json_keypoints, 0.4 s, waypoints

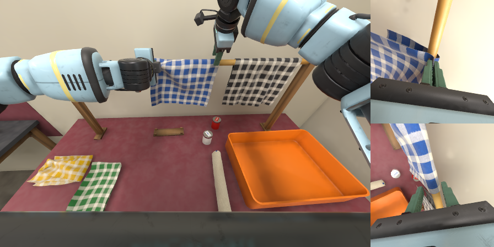R 664 -125 1266, 47 0 -88, 88 2 47, 42. L 639 129 1251, 98 -1 -20, 20 1 98, 3. Base. Head 0 45. Camera 115 0 1430, 71 0 -70, 0 -100 0
{"right": {"points": [606.9, -125.2, 1371.7, 636.7, -125.3, 1251.5, 690.9, -124.4, 1280.6]}, "left": {"points": [521.5, 130.4, 1275.2, 641.3, 129.3, 1262.6, 636.7, 129.2, 1239.7]}, "base": [0.0, 0.0, 0.000], "head": [0.001, 0.782]}

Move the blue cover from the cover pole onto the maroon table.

{"right": {"points": [614.8, -125.2, 1360.6, 644.3, -125.4, 1240.3, 698.6, -124.6, 1269.4]}, "left": {"points": [520.8, 131.1, 1272.7, 640.7, 130.0, 1259.4, 635.6, 129.9, 1235.8]}, "base": [-0.1, 0.0, 0.000]}
